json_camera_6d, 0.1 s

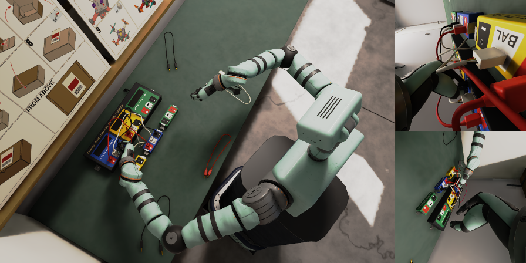R -7 -156 1272, -53 -14 84, -68 66 -32, 10, tips 12 23 105, 13 56 106, 6 36 62. L -329 65 1322, -73 -17 66, -42 88 -23, 2, tips 12 -32 103, 13 -55 106, 5 -38 53. Base. Camera 1333, 8 -37 -93
{"right": {"position": [-0.007, -0.156, 1.272], "rotation": [0.507, 0.740, 0.441, -0.682, 0.658, -0.319], "gripper": 0.010, "thumb": [0.012, 0.023, 0.105], "index": [0.013, 0.056, 0.106], "middle": [0.006, 0.036, 0.062]}, "left": {"position": [-0.329, 0.065, 1.322], "rotation": [0.541, 0.448, 0.712, -0.421, 0.877, -0.232], "gripper": 0.002, "thumb": [0.012, -0.032, 0.103], "index": [0.013, -0.055, 0.106], "middle": [0.005, -0.038, 0.053]}, "base": [0.000, 0.000, 0.000]}

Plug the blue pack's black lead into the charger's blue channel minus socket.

{"right": {"position": [-0.007, -0.156, 1.272], "rotation": [0.507, 0.740, 0.441, -0.682, 0.657, -0.319], "gripper": 0.011, "thumb": [0.012, 0.023, 0.105], "index": [0.013, 0.056, 0.106], "middle": [0.005, 0.036, 0.062]}, "left": {"position": [-0.320, 0.066, 1.313], "rotation": [0.540, 0.449, 0.712, -0.421, 0.877, -0.233], "gripper": 0.004, "thumb": [0.012, -0.030, 0.103], "index": [0.013, -0.055, 0.106], "middle": [0.005, -0.037, 0.053]}, "base": [0.000, 0.000, 0.000]}
